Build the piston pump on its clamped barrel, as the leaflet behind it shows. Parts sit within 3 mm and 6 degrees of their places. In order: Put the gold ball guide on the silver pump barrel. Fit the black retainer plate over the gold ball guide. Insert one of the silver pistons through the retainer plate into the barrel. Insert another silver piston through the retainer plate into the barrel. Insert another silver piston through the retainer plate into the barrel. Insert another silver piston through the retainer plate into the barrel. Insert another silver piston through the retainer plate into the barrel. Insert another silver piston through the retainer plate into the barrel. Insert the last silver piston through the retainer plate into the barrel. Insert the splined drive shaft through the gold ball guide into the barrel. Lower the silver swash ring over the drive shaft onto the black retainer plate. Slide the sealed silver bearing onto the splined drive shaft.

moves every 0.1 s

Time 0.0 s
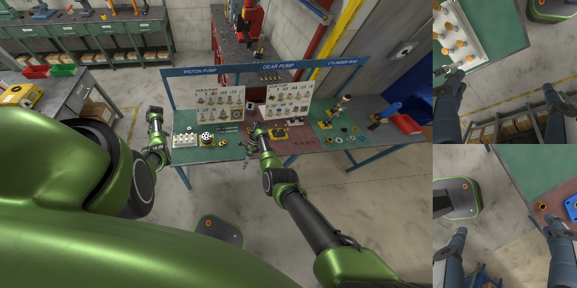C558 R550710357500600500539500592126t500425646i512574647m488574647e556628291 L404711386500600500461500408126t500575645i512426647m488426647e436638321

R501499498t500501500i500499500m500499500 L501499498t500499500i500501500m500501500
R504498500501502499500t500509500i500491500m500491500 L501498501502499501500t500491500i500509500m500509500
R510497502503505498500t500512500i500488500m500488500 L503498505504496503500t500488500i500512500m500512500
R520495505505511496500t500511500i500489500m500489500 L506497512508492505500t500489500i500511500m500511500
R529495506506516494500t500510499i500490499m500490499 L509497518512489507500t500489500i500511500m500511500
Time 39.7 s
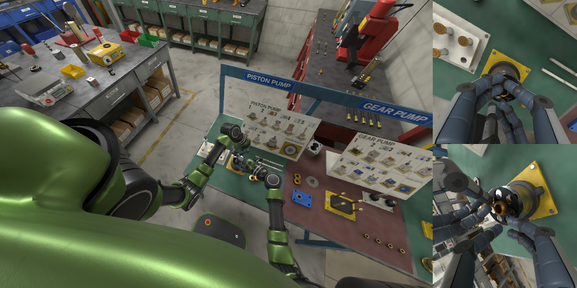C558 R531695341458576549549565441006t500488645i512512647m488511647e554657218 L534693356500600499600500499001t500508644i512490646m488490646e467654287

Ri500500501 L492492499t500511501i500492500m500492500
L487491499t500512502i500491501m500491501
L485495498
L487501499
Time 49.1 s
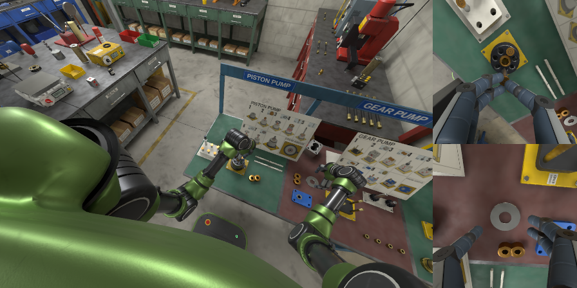C558 R647706321500600500476500403076t500453645i512547647m488546647e578651245 L536682343500600501591500542000t500508644i512489647m488493646e464656278

L499511498
L498513498501500499500
L497515499
L497519498
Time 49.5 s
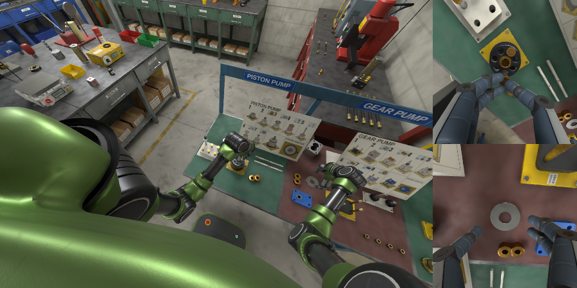C558 R647706321500600500476500403076t500453645i512547647m488546647e578651245 L536686343501600502591499542000t500508644i512489647m488493646e462656276

L497522499
L497527498
L497530499
L497526499
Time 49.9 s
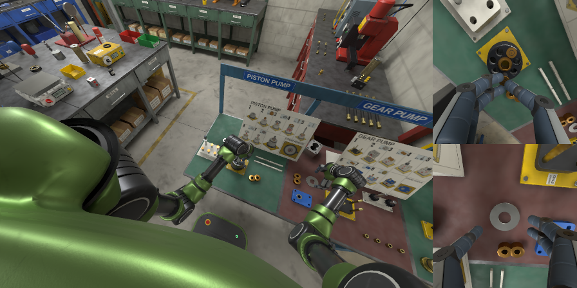C557 R647706321500600500476500403076t500453645i512547647m488546647e579651246 L537691344502600502591498542000t500508644i512489647m488494646e461657276

hold
hold
hold
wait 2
L497499499t500489495i500511495m500508496
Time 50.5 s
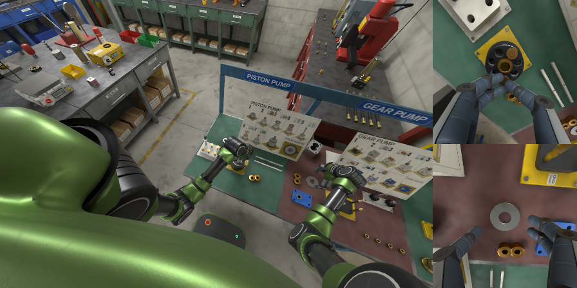C558 R647706321500600500476500403076t500453645i512547647m488546647e579651246 L537693344502600502591498542000t500508644i512489647m488494646e460657275

L496493499t500498498i500504497m500500498
L492492497t500508501i500495499m500491500
L487492495t500511501i500492500m500488501
L485495494t500511502i500491501m500487502
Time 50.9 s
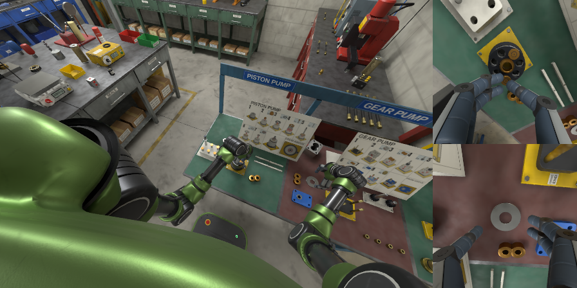C558 R647706321500600500476500403076t500453645i512547647m488546647e578651245 L535692343501600502591499542009t500514645i512487646m488488645e460657274

L487501495t500506501m500493501
L491509497
L496517499
L498522499
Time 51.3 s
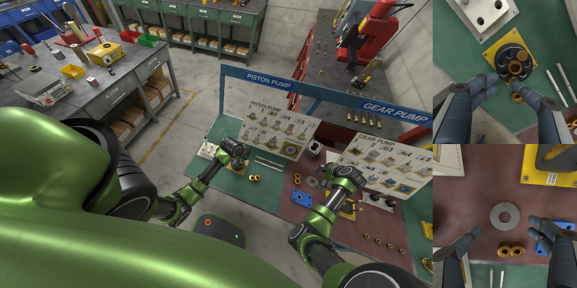C558 R647706321500600500476500403076t500453645i512547647m488546647e579651246 L533693342502600502591498542020t500518645i512481646m488481647e458657272

L497525499
L496523499
Lt500503502
hold
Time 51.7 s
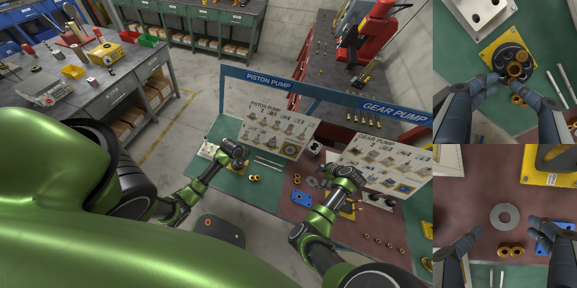C557 R647706321500600501476501403076t500453645i512547647m488546647e579651246 L533696343503600503591496542019t500517644i512481646m488481647e457657272

L495514498t500505503
hold
Lt500506504
L495512498
L495502498t500507504
L494490499498499504500t500508504
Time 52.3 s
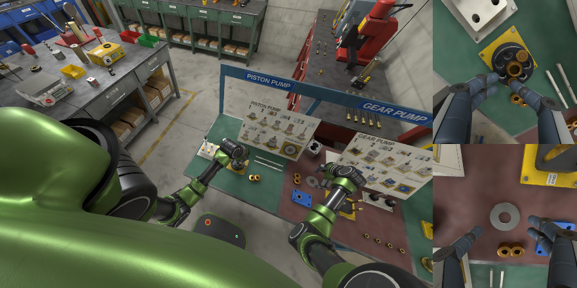C557 R647706322500600501476501403076t500453645i512547647m488546647e579651247 L533696343503600503591496542020t500518645i512481646m488481647e457657272

L487481504498494503500t500507504
L479476512499488502500t500505503
L465482521499485501500t500499499
L452495529499485501500t500496498
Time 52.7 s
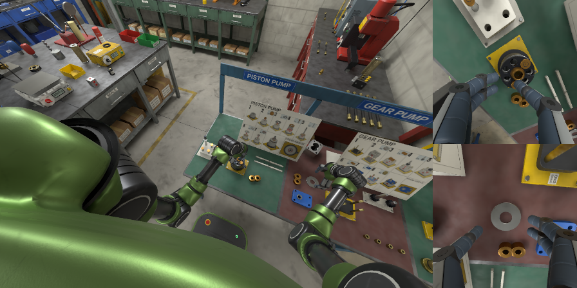C558 R647706321500600500476500403076t500453645i512547647m488546647e578651245 L527690345501600501587499550026t500524648i512481646m488481647e457657271

L443507535499488501500t500495497
L439514538500489501500
L439518539500489501500
L441519537500488500500
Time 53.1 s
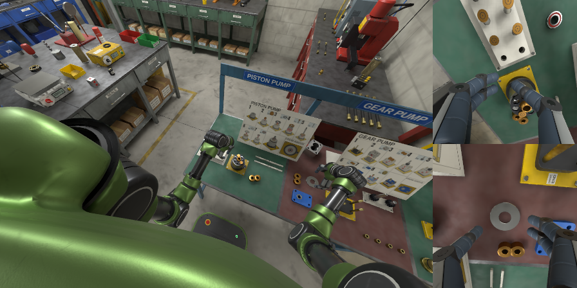C558 R647706321500600500476500403076t500453645i512547647m488546647e579651245 L510693356500600500580500561021t500520645i512481646m488481647e456657271

L452520529500487500500
L465520521500487500500
L480521511
L490521505
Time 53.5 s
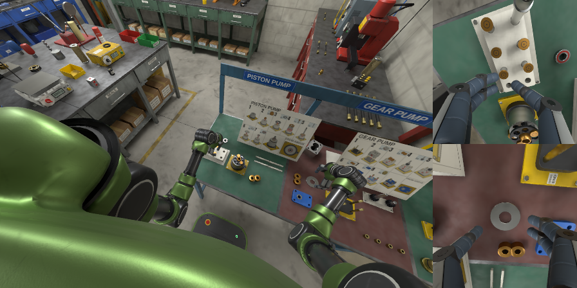C558 R647706321500600500476500403076t500453645i512547647m488546647e579651245 L498700364501600499571500570021t500519645i512481646m488481647e455657272

L496515501
L498509500
hold
hold
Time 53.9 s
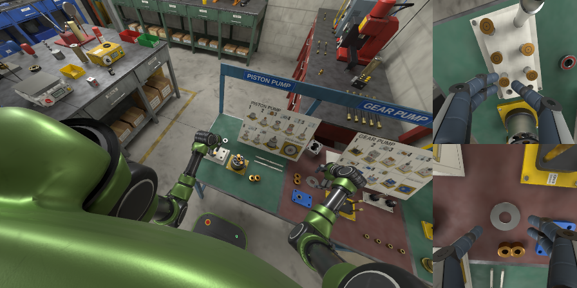C558 R647706321500600500476500403076t500453645i512547647m488546647e579651245 L497703364500600500570500571021t500519645i512481646m488481647e455657271

hold
hold
Lt500495500i500505500m500505500
hold
Lm500505500
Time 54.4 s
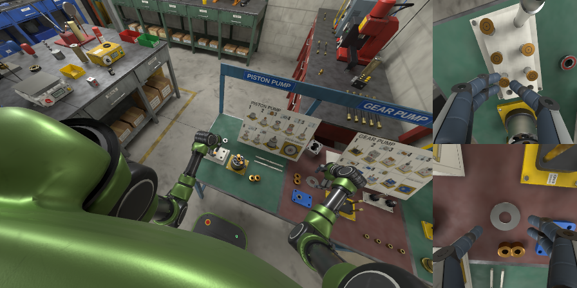C558 R647706321500600500476500403076t500453645i512547647m488546647e579651245 L497704364500600500570500571014t500516645i512485647m488485647e455657271

Lt500495500i500505500m500505500
Lt500495500i500505500m500505500
Li500505500m500505500
Lt500501500i500505500m500505500
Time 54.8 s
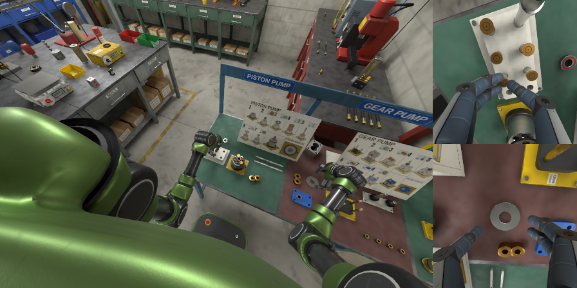C558 R647706321500600500476500403076t500453645i512547647m488546647e579651245 L497703365500600500570500571006t500512646i512490647m488489647e455657271

Li500505500m500506500
Lt500501500i500505500m500506500
Lt500495499i500502499m500503499
Lt500492497i500503498m500503497
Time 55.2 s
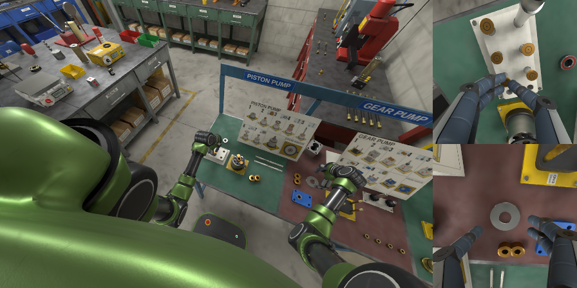C558 R647706321500600500476500403076t500453645i512547647m488546647e579651246 L497703365500600500570500571003t500512646i512493647m488493647e455657271

Lt500492497m500503497
Lt500494497i500504498m500505497
Lt500494498
Lt500493497i500505497m500506497
hold
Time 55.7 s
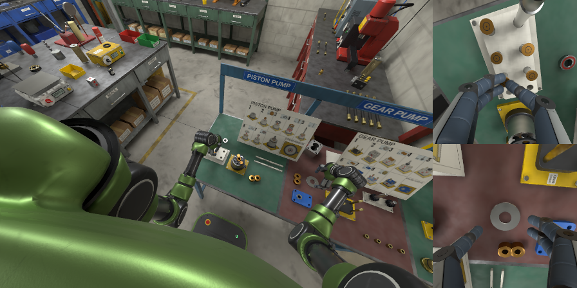C558 R647706321500600500476500403076t500453645i512547647m488546647e579651245 L497703365500600500570500571001t500510644i512493646m488492646e455657271

Lt500491496i500507497m500508497
hold
Lt500490496i500508497m500509497
L499497499t500489495i500509496m500510496
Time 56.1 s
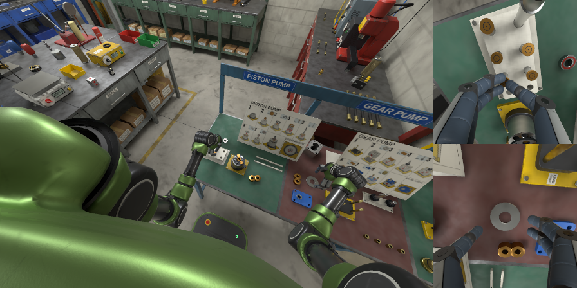C558 R647706321500600500476500403076t500453645i512547647m488546647e579651246 L497703365500600500570500571000t500510644i512493646m488492647e455657271

L499491499t500488495
L500481499t500489495
L501469499500503500500t500491496i500507497m500508496
L509461494500506500500
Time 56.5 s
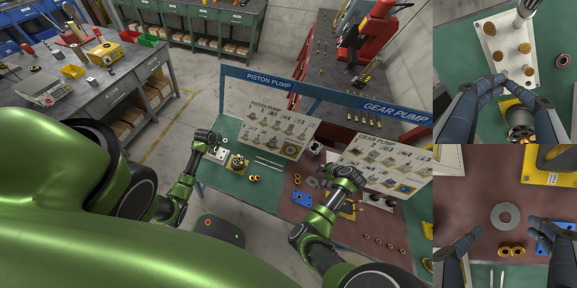C558 R647706321500600500476500403076t500453645i512547647m488546647e579651245 L497698364500600500571500571000t500510644i512492646m488492647e455657272

L522459486500510500500t500490496i500508497m500509496
L536462477500511500500t500489495i500509496m500510495
L545466471500511500500t500487494i500510495m500512495
L550469468500510500500i500511495
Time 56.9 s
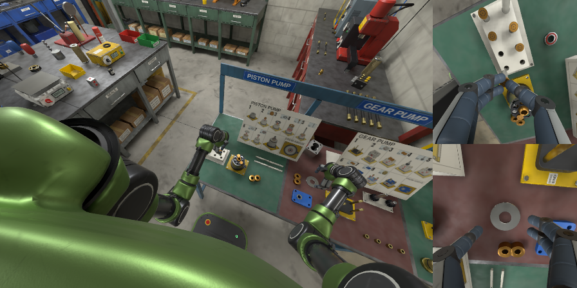C558 R647706321500600500476500403076t500453645i512547647m488546647e579651245 L508686358500600500578500562000t500510644i512493646m488492647e456657273

L552472467500509500500
L553476467500510500500
L553481467500511500500
L546489470500512499500
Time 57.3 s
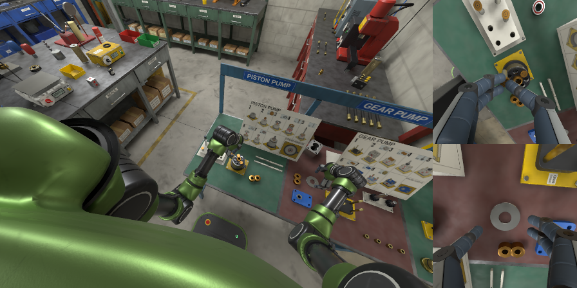C558 R647706321500600500476500403076t500453645i512547647m488546647e579651245 L524679348499600501584500554000t500510644i512493646m488492647e459657275

L534500477499511499500
L520505486499509499500
L509506493
L503503497
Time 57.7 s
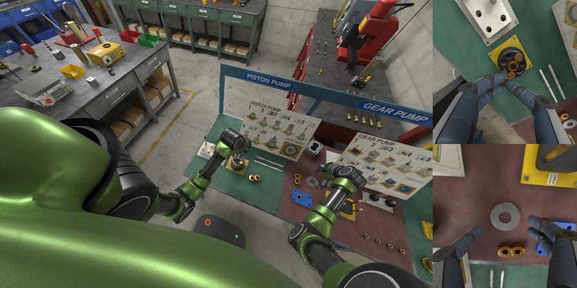C558 R647706321500600500476500403076t500453645i512547647m488546647e578651245 L531680344500600500589500546000t500510644i512493646m488492647e461656276

hold
hold
hold
L498504499500500498500
L496508499500500496500
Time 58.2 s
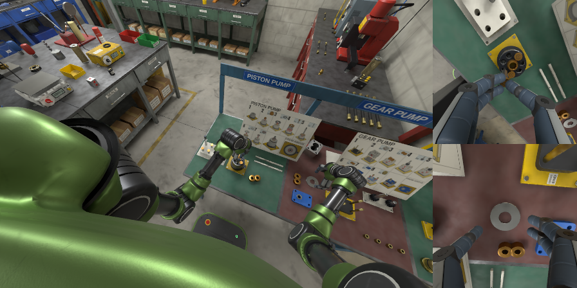C558 R647706321500600500476500403076t500453645i512547647m488546647e578651245 L531681344500600500589500545000t500510644i512493646m488492647e461656276

L496511499
L497511500
L497513499
L497515499
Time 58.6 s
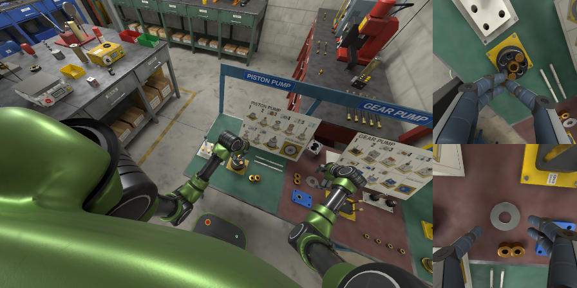C558 R647706321500600500476500403076t500453645i512547647m488546647e579651245 L531684344503600500589497545000t500510644i512493646m488492647e459657274

L497519498
L498522499
L497526498
L497529498
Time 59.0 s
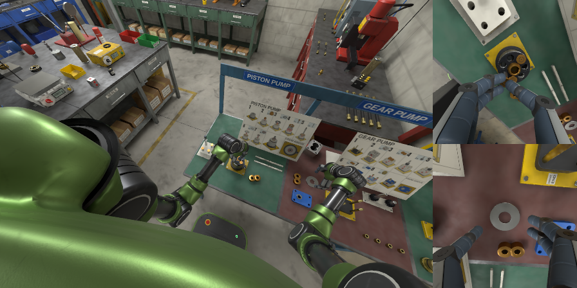C558 R647706321500600501476501403076t500453645i512547647m488546647e579651246 L531689344504600500589496545000t500510644i512493646m488492647e458657273

L497524498
hold
hold
hold
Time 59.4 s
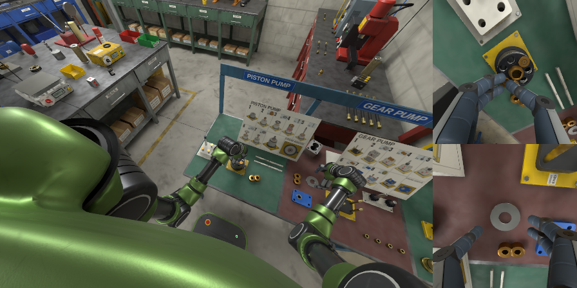C558 R647706321500600500476500403076t500453645i512547647m488546647e579651246 L530693344504600500589496545000t500510644i512493646m488492647e457657272

L497506498
hold
L497505498
L498499499t500492496i500505497m500507496
L497494498t500502499i500496499m500497498
L493492496t500509501i500489500m500491500
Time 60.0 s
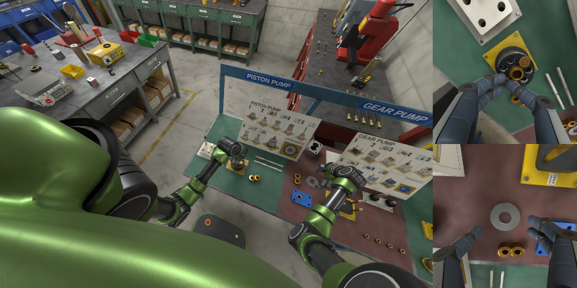C558 R647706321500600500476500403076t500453645i512547647m488546647e578651246 L530694344504600500589497545001t500510644i512493645m488492646e457657272

L490492494t500510502i500488501m500489501
L488496493
L490501493t500504501i500496501
L493509496t500501500
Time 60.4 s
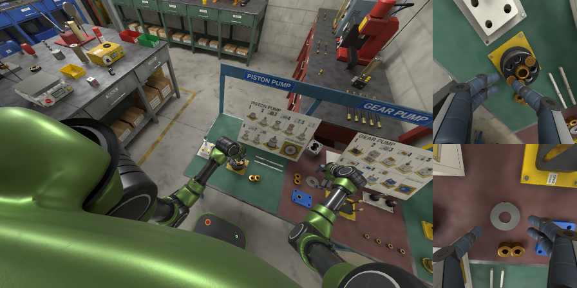C558 R647705321500600500476500403076t500453645i512547647m488546647e579651245 L528692342503600500589497545021t500520646i512482646m488482647e456657270

L496516498
L498519499
L497523499
L497520499
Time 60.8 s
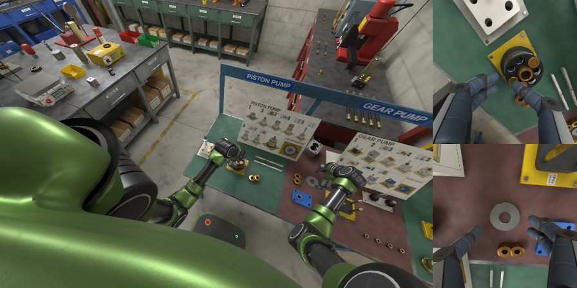C558 R647706321500600500476500403076t500453645i512547647m488546647e579651246 L527695342504600500589496545021t500519645i512481647m488481647e454657269

hold
hold
L495513498t500503503
Lt500504503
hold
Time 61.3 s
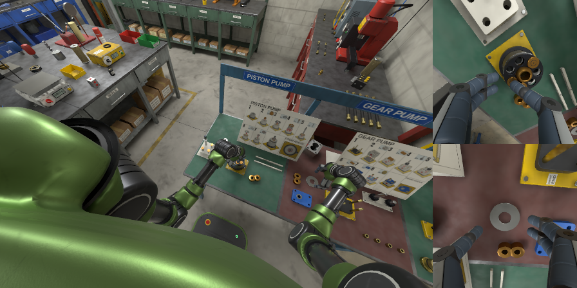C557 R647706322500600501476501403076t500453645i512547647m488546647e579651247 L528696343506600501589494545019t500517644i512481647m488481647e454657269

L495511498t500505504
L495501498
L494491500t500506504
L488486511498495503500
L481484524499490503500
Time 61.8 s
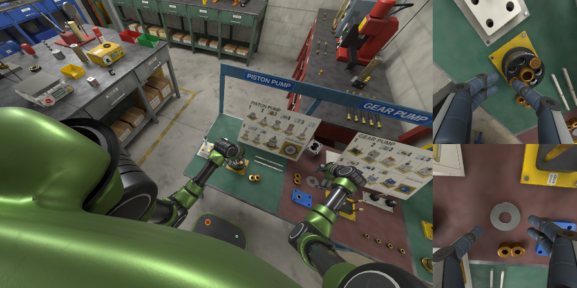C558 R647706321500600500476500403076t500453645i512547647m488546647e579651246 L527695342504600500589496545023t500521647i512481647m488481647e455657269

L471487538500487502500t500499499
L463495548500488502500t500497498
L459501554500489501500
L457506558500490501500
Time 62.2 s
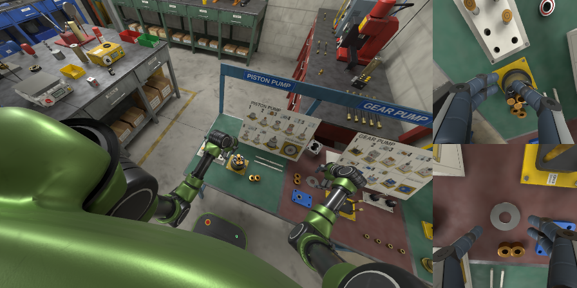C558 R647705321500600500476500403076t500453645i512547647m488546647e579651246 L517692355502600500582498557022t500520646i512481647m488481647e457657274

L457509558500489502500
L459513555500488502500
L468518542501488502500
L479523527501488502500
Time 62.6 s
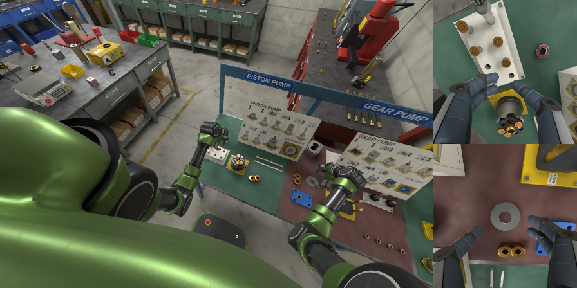C558 R647706321500600500476500403076t500453645i512547647m488546647e579651245 L505695372501600499575500566022t500520646i512481647m488481647e459656282

L489525513
L495523505501495501500
L498517501
hold
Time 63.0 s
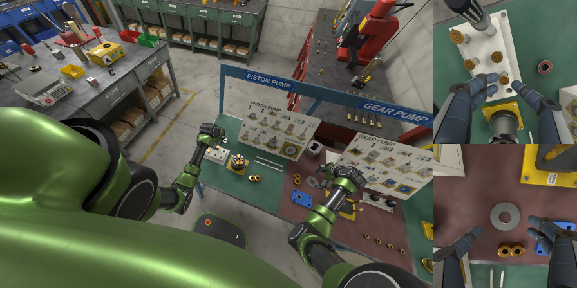C558 R647705321500600500476500403076t500453645i512547647m488546647e579651245 L502702376500600500570500571022t500520646i512481647m488481647e459656283

hold
hold
hold
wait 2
Lt500495500i500505500m500505500
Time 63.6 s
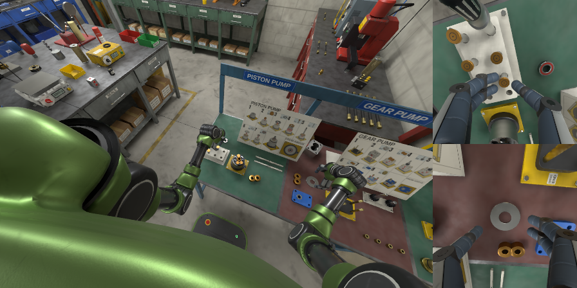C558 R647706321500600500476500403076t500453645i512547647m488546647e579651245 L502704376499600500570500572022t500520646i512481647m488481647e459656282

Lt500494500
Lt500494500i500506500m500506500
Lt500494500i500506500m500506500
Lt500494500i500506500m500506500
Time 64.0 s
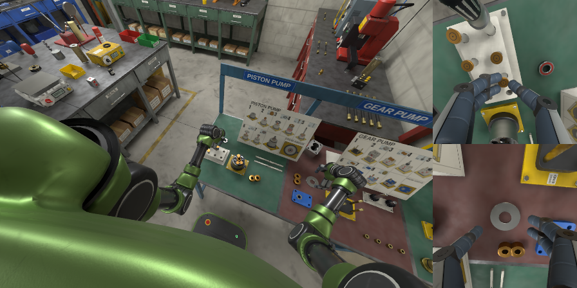C558 R647706321500600500476500403076t500453645i512547647m488546647e579651245 L502704376499600500570500572010t500514646i512487647m488487647e459656282

Lt500499500i500506500m500503500
Lt500494497i500504498m500504498
hold
Lt500491497i500505498m500506498
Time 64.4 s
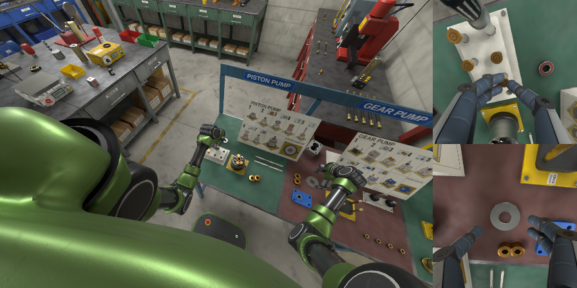C558 R647706321500600500476500403076t500453645i512547647m488546647e579651245 L502703376499600500570500572004t500511645i512491646m488489646e459656283

hold
Li500505498m500506498
Lt500494498i500505498
Lt500493497i500506497m500507497
Li500507497m500508497
Lt500492497
L499500499t500491496i500508497m500509496
L499495499
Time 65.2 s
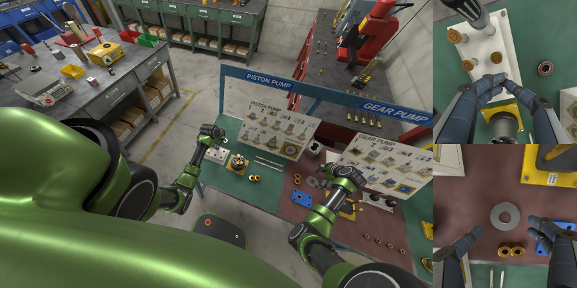C558 R647706321500600500476500403076t500453645i512547647m488546647e579651245 L502703376500600500570500572000t500508645i512491647m488490647e459656283

L500487499t500489495i500509496m500511496
L503476497500503500500
L508468494500506500500t500488494i500510495m500512495
L521464486500508500500
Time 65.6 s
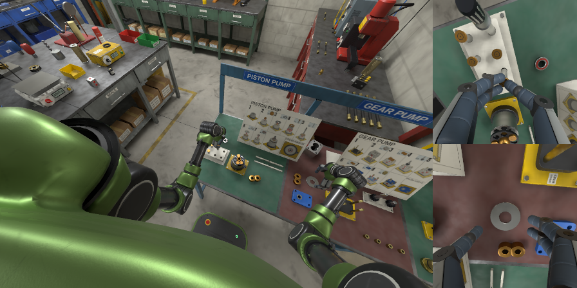C558 R647706321500600500476500403076t500453645i512547647m488546647e579651245 L503697375499600500572500569000t500508645i512492646m488490647e459656283

L534464478500510499500t500486493i500511495m500513494
L545466472500509499500
L550468468500509500500
L552469466499508500500
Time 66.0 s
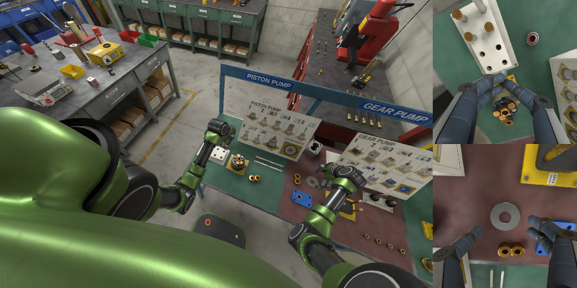C558 R647706321500600500476500403076t500453645i512547647m488546647e579651245 L517686367500600501578500562000t500508645i512492646m488490647e462655283

L552471466499509500500
L552475466499510499500
L550481468500511499500
L540492473500511499500
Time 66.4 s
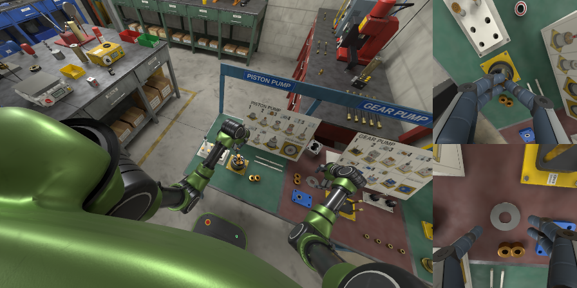C558 R647706321500600500476500403076t500453645i512547647m488546647e578651245 L533679357500600500585500553000t500508645i512492646m488490647e467655284

L528501481500511500500
L516505489
hold
L502501498500502499500
